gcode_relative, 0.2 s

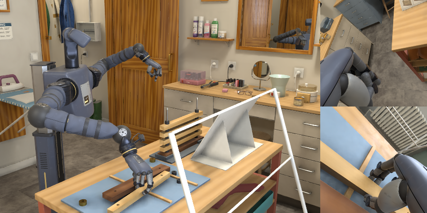R 523 -551 37, -6 -10 -99, 87 -48 0, 22, tips 15 28 124, 23 65 126, 6 66 125, -10 40 64, -21 39 57. L 422 430 274, 3 0 -100, -100 3 -3, 0, tips 21 -44 80, 17 -47 124, 6 -44 74, -10 -40 66, -22 -39 60. Base. Camera 760 -1720 687, -14 96 -26, 99 14 0

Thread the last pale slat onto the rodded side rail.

T1 G91 G1 X-0.1 Y0.0 Z6.7 A0.0 B0.0 C0.0 S7.3
T1 M100 (thumb) 0.8 1.1 0.2
T1 M100 (index) -0.4 -2.0 -0.1
T1 M100 (middle) -0.2 -1.1 -0.2
T1 M100 (ring) 0.0 0.0 -1.8
T1 M100 (little) 0.4 0.0 -1.1
